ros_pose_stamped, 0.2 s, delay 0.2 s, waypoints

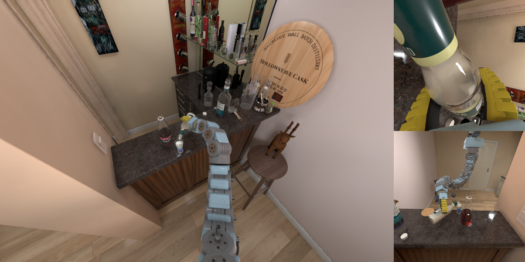R 844 -265 1159, 84 18 -51, 44 31 84, 58. Base. Head -29 49. Camera 288 -38 1759, 58 -32 -75, -48 -88 0
pose: {position: {x: 0.8438, y: -0.2651, z: 1.1585}, orientation: {x: 0.473, y: 0.729, z: 0.349, w: 0.352}}
gripper: {position: 0.0578}
base: {forward: 0.0000, left: 0.0000, turn_left: 0.000}
head: {pan: -0.505, tilt: 0.848}

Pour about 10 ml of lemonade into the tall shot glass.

pose: {position: {x: 0.8440, y: -0.2653, z: 1.1598}, orientation: {x: 0.472, y: 0.729, z: 0.349, w: 0.352}}
gripper: {position: 0.0479}
base: {forward: 0.0000, left: -0.0002, turn_left: 0.000}
head: {pan: -0.506, tilt: 0.845}
